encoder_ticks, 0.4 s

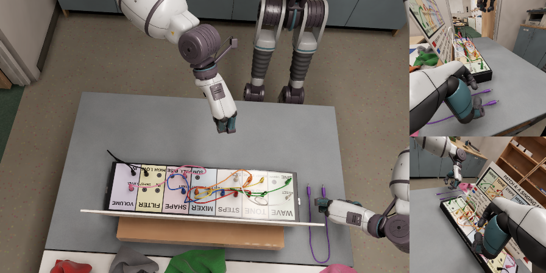R joints 100 80 -100 131 63 -50 34, 532 -291 272, 1 0 -100, 90 43 1, 7, tips 24 39 133, 26 78 135, 8 54 93. L joints 69 20 -60 49 101 -93 -60, 703 88 79, -49 0 -87, 2 100 -1, 12, tips 24 -36 133, 26 -81 135, 9 -54 93. Torso joints 552. Base. Camera 1025 -337 1194, -43 0 -90, -5 100 3
3190,2963,909,3539,2763,1485,2439,7,24,39,133,26,78,135,8,54,93,2830,2275,1370,2605,3199,993,1365,12,24,-36,133,26,-81,135,9,-54,93,552,0,0,2048

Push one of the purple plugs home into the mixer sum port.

3189,2963,909,3539,2762,1485,2440,7,24,39,133,26,78,136,8,55,94,2813,2295,1353,2646,3204,1014,1371,12,24,-36,133,26,-82,135,9,-55,92,552,0,0,2048
